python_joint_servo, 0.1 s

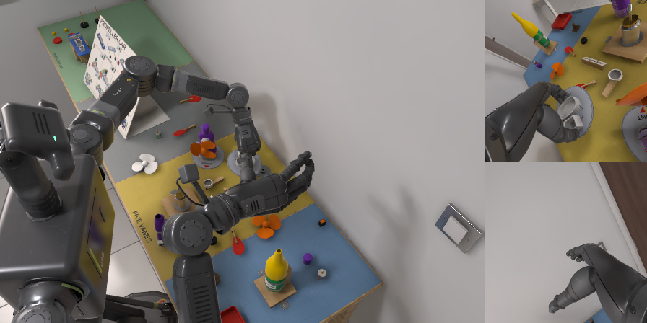R joints 91 35 -48 123 -137 70 -57, 456 -4 575, 37 90 -24, 92 -31 23, 96, tips 15 -12 123, 21 106 124, 4 106 125, -13 107 122, -28 104 102. L joints 79 72 -91 82 119 -65 -85, 444 416 90, 8 12 -99, -12 99 11, 62, tips 15 -7 125, 24 -84 125, 6 -84 125, -10 -43 56, -22 -42 51. Torso joints 315. Base. Camera 345 -496 1168, 6 64 -77, 100 -10 0
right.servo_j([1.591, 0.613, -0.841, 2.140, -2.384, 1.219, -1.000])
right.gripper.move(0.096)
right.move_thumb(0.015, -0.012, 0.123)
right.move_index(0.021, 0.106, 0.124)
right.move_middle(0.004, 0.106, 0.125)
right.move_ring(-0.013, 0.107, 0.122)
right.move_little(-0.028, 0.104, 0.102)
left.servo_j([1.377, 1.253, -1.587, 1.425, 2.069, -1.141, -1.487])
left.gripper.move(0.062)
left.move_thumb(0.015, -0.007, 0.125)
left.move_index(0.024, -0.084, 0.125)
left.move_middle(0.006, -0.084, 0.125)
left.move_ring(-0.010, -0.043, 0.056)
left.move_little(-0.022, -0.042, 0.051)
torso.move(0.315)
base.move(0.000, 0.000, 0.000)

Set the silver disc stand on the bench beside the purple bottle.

left.servo_j([1.380, 1.238, -1.583, 1.591, 2.006, -1.154, -1.401])
left.gripper.move(0.048)
left.move_thumb(0.016, -0.028, 0.123)
left.move_index(0.023, -0.074, 0.125)
left.move_middle(0.006, -0.075, 0.124)
left.move_ring(-0.011, -0.043, 0.056)
left.move_little(-0.022, -0.042, 0.050)
